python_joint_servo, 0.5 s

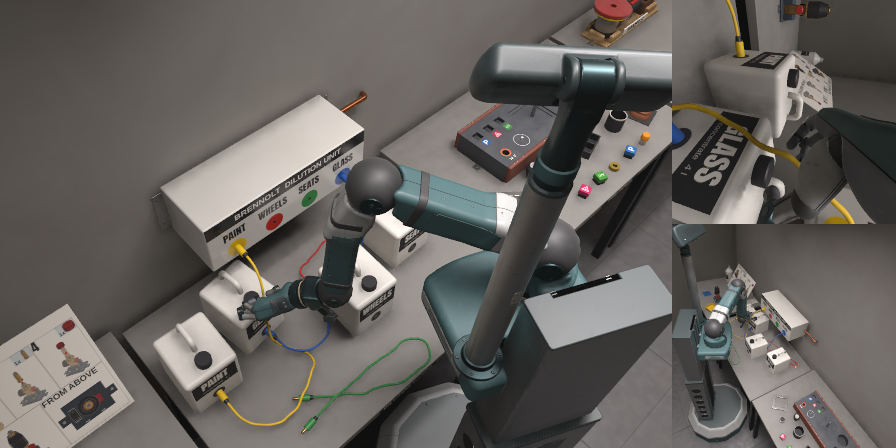R joints -65 64 112 -59 -61, 332 518 183, 73 31 -61, -33 94 8, 35, tips 15 12 111, 15 81 112, 6 43 74. Torso joints 824. Base. Camera -454 564 1469, 58 -18 -79, -30 -95 0
arm.servo_j([-1.127, 1.112, 1.947, -1.034, -1.073])
arm.gripper.move(0.035)
arm.move_thumb(0.015, 0.012, 0.111)
arm.move_index(0.015, 0.081, 0.112)
arm.move_middle(0.006, 0.043, 0.074)
torso.move(0.824)
base.move(0.000, 0.000, 0.000)

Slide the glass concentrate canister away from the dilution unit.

arm.servo_j([-1.113, 1.145, 1.893, -1.010, -1.080])
